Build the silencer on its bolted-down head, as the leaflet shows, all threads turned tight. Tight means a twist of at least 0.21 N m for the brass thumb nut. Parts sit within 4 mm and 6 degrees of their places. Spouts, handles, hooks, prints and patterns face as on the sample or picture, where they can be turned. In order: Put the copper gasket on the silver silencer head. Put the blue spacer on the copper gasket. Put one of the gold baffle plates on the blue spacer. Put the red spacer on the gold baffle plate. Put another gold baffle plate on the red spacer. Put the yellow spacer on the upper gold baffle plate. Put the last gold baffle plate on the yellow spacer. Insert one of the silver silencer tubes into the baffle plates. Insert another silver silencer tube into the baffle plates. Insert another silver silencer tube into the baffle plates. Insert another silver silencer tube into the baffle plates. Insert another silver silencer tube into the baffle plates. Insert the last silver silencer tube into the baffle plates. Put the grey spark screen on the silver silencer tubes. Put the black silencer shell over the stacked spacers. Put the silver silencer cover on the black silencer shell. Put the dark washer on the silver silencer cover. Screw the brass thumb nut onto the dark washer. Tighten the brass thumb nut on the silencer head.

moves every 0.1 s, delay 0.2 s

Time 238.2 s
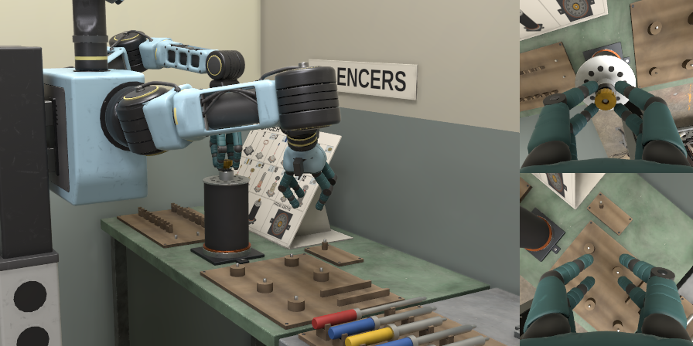C511 R523585627514591540594500466034t519475631i519525631m481525631r481475631e514525529 L478573670500600500546500411021t519519631i519481631m481481631r481519631e417511716

hold
hold
hold
L499500500501501500500t500494500i500505500m500505500r500494500
L499500500501502499500
Lt500494500i500505500m500505500
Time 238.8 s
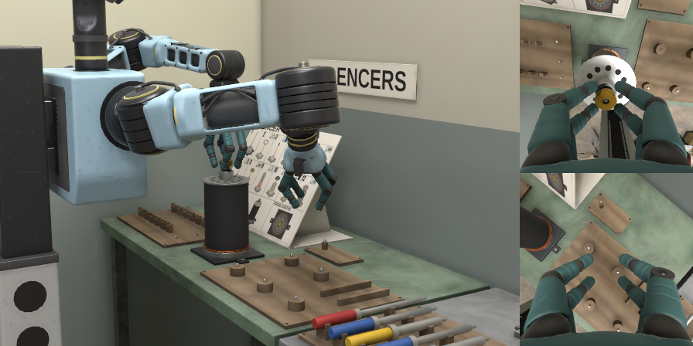C511 R523585627514591540594500466034t519475631i519525631m481525631r481475631e514525529 L478573670500600500557500418020t519518631i519482631m481482631r481518631e417511715

L499500500500504500500t500496500i500505500m500505500r500495500
L499500500500513500500t500497499i500503499m500503499r500496499
L499500500500526500500t500493497i500509496m500509496r500490496
L499500500500543500500t500490496i500513494m500513494r500486494e500505502
L499499500500558500500t500493497i500510496m500510496r500490496
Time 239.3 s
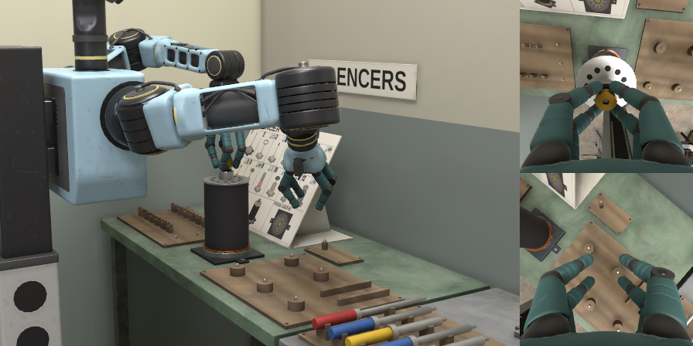C511 R523585627514591540594500466034t519475631i519525631m481525631r481475631e514525529 L478573670500600500550500413007t519511631i519488631m481488631r481512631e417512716

L499499500500567500500t500494497i500511495m500510496r500489495
L499499500500571500500t499494498i500511496m500510496r500488495e501509503
L499499500499572500500m500510496
L499499500500572500500t499494497i500512495m500511495r500487494
L499499500500572500500t499496498i500510496m500508497r500490496e502508502
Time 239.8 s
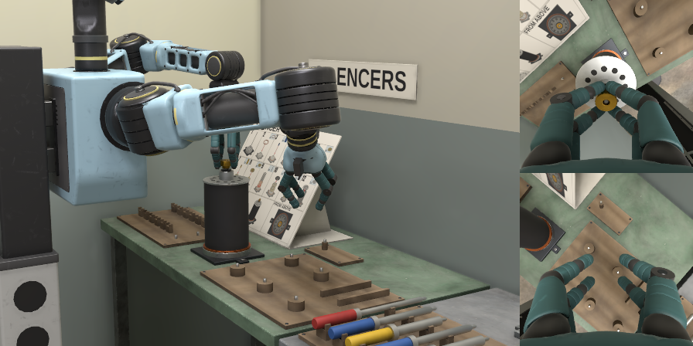C511 R523585627514591540594500466034t519475631i519525631m481525631r481475631e514525529 L478574670500600500469500405000t519506629i519491630m481492629r481509630e417515717

L499499500500572500500t499498499i500508497m500506498r500492497
L499499499500573500500t499499500i500505498m500503499r500494498
L499499499500573500500i500504499m500502499r500495498e502506501
L499499499500573500500t499499500i500503499m500501500r500496499
L499499500500572500500t499500500i500502499m500501500r500497499
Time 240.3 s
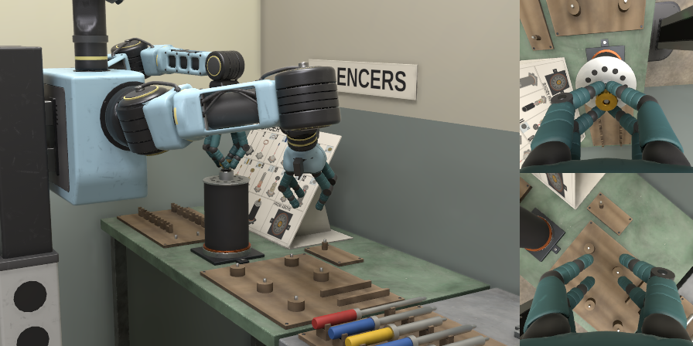C511 R523585627514591540594500466034t519475631i519525631m481525631r481475631e514525529 L478574670500600500401500488001t519507630i519490630m481492630r481509631e418519718

L499500500500572500500i500502499m500501500r500498499
L499500500500572500500i500501500m500500499r500498499e502507501
L499500499500573500500i500501500m500499500r500499499
L499500500500573500500t500501500
L499500499500573500500i500501500r500499500e503507500
